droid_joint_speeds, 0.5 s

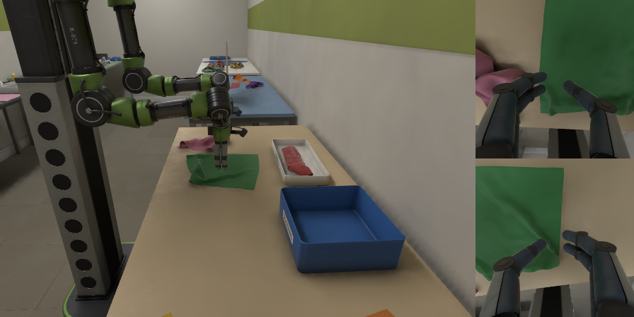R joints -4 -5 101 40 -87 101, 438 -125 90, 0 1 -100, -11 -99 -1, 25, tips 0 -22 145, 12 20 146, -12 20 147. L joints -4 -4 98 40 -91 95, 435 125 82, 0 0 -100, -1 -100 0, 25, tips 0 22 145, 12 -20 146, -12 -21 147. Torso joints 733. Base. Camera 442 -1074 524, 5 91 -40, 100 -5 0

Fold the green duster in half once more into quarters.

[0.04, 0.34, -0.53, -0.01, 0.22, -0.02, 0.81, 0.000, 0.000, 0.000, 0.000, 0.000, 0.000, 0.000, 0.000, 0.000, 0.01, 0.53, -0.76, 0.01, 0.16, -0.19, 0.80, 0.000, 0.000, 0.000, 0.000, 0.000, 0.000, 0.000, 0.000, 0.000, 0.000, 0.000, 0.000, 0.000]
